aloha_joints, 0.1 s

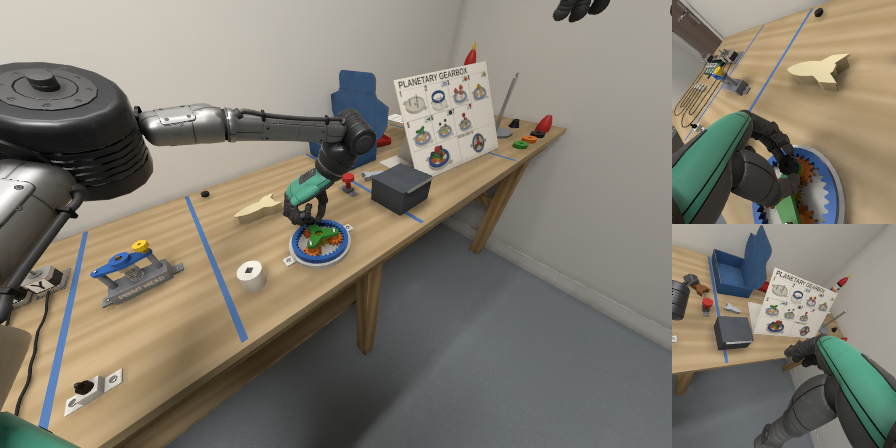R joints 136 42 -71 92 -90 100 -137, 521 -142 387, 0 1 -100, 99 16 0, 96, tips 15 -12 123, 21 106 124, 4 106 125, -13 107 122, -28 104 102. L joints 124 24 -117 79 95 -109 154, 572 205 58, 1 1 -100, 28 -96 -1, 23, tips 15 -28 124, 24 -66 125, 6 -65 125, -9 -40 66, -21 -39 59. Torso joints 142. Base. Camera 205 23 386, 72 23 -66, 25 -97 -7
[2.171, 0.427, -2.049, 1.387, 1.653, -1.901, 2.684, 0.24, 0.015, -0.028, 0.124, 0.024, -0.066, 0.125, 0.006, -0.065, 0.125, -0.009, -0.040, 0.066, -0.021, -0.039, 0.059, 2.380, 0.725, -1.247, 1.600, -1.575, 1.754, -2.396, 1.00, 0.015, -0.012, 0.123, 0.021, 0.106, 0.124, 0.004, 0.106, 0.125, -0.013, 0.107, 0.122, -0.028, 0.104, 0.102, 0.142, 0.000, 0.000, 0.000]

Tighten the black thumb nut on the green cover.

[2.181, 0.440, -2.050, 1.424, 1.622, -1.883, 2.639, 0.16, 0.015, -0.032, 0.124, 0.024, -0.061, 0.125, 0.007, -0.062, 0.125, -0.010, -0.041, 0.065, -0.022, -0.039, 0.059, 2.380, 0.725, -1.247, 1.600, -1.575, 1.754, -2.397, 1.00, 0.015, -0.012, 0.123, 0.021, 0.106, 0.124, 0.004, 0.106, 0.125, -0.013, 0.107, 0.122, -0.028, 0.104, 0.102, 0.142, 0.000, 0.000, 0.000]
